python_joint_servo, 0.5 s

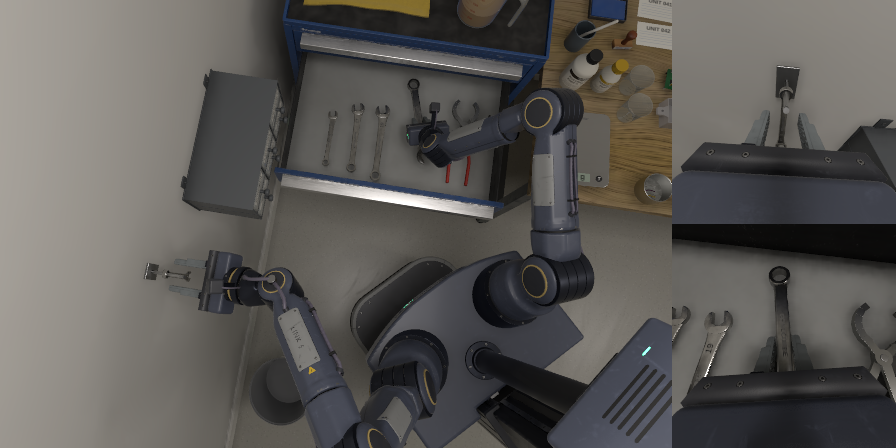R joints 23 64 14 100 43 -46 131, 570 -299 15, 56 -31 -77, -48 -88 0, 23. L joints -18 6 -21 116 -110 49 -66, 506 420 433, 66 67 -35, 71 -70 0, 40. Torso joints 529. Camera 291 194 1352, 13 -8 -99, -58 -81 -1
right.servo_j([0.407, 1.118, 0.249, 1.748, 0.751, -0.805, 2.294])
right.gripper.move(0.023)
left.servo_j([-0.315, 0.098, -0.372, 2.024, -1.922, 0.851, -1.159])
left.gripper.move(0.040)
torso.move(0.529)

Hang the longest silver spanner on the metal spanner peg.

right.servo_j([0.410, 0.914, 0.282, 1.970, 0.804, -0.833, 2.302])
right.gripper.move(0.000)
left.servo_j([-0.374, -0.111, -0.309, 2.280, -1.803, 1.016, -1.185])
